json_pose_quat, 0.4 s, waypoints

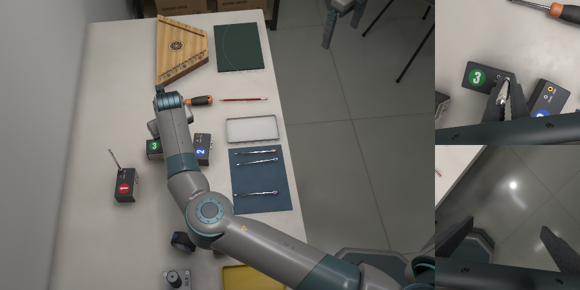R 721 -334 212, 0 0 -100, 0 -100 0, 128. L 846 281 71, 24 -4 -97, -17 -99 0, 9. Camera 227 550 1126, 41 -30 -86, -64 -77 -4
{"right": {"position": [0.721, -0.334, 0.212], "rotation": [0.000, 1.000, 0.000, -0.001], "gripper": 0.128}, "left": {"position": [0.846, 0.281, 0.071], "rotation": [0.012, 0.989, -0.083, 0.121], "gripper": 0.009}}

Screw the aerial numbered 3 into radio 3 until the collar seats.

{"left": {"position": [0.845, 0.283, 0.067], "rotation": [0.012, 0.989, -0.086, 0.115], "gripper": 0.022}}
